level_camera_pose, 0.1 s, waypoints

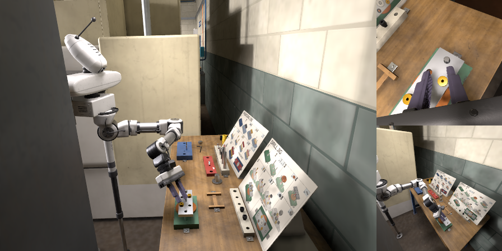R -43 596 862, 47 75 -46, -70 0 -72, 25. Camera 699, -1 32 95, 100 3 0
R489649466547575454430500428025

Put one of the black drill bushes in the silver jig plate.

R497644466547576454430500428032
